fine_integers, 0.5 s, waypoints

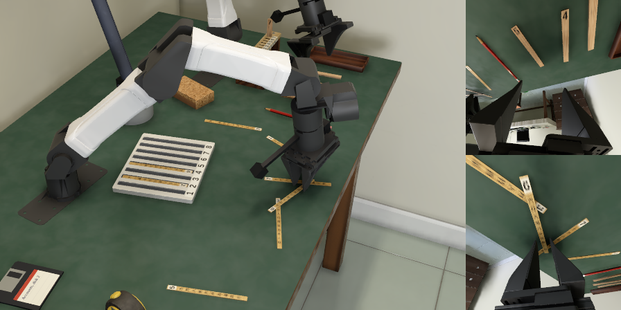R 469 -43 818, 6 25 -97, -98 22 0, 24. L 336 303 912, 42 -4 -91, 40 91 14, 75. Camera 837 -940 1626, -40 68 -61, 86 51 1
46906,-4252,81768,-18309,22876,2365,2379,33553,30335,91209,6008,26450,689,7500

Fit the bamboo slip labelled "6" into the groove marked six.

46941,-4228,81314,-18285,22880,2379,666,33552,30347,91208,6003,26452,691,7500
